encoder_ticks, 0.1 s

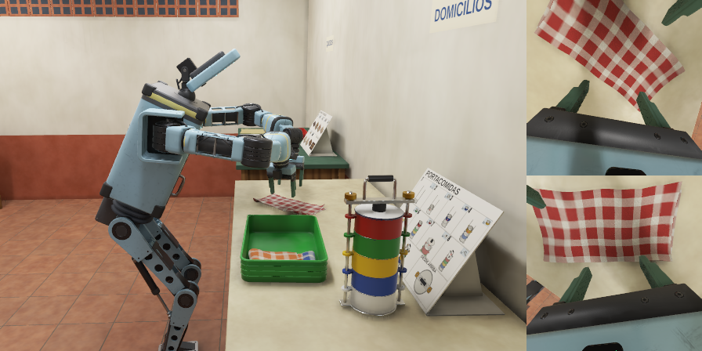R joints 110 30 -93 104 80 -76 19, 493 -80 79, 9 13 -99, 82 -57 0, 85. L joints 119 18 -104 81 101 -73 -49, 541 47 83, -5 -12 -99, -94 34 1, 85. Torso joints 413. Base. Camera 269 -1713 580, 8 96 -25, 100 -9 0
3304,2393,985,3235,2964,1178,2268,85,3402,2248,862,2971,3198,1221,1492,85,413,0,0,2048

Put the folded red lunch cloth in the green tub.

3296,2374,985,3236,2938,1185,2355,85,3386,2215,869,2899,3225,1210,1346,85,413,0,0,2048
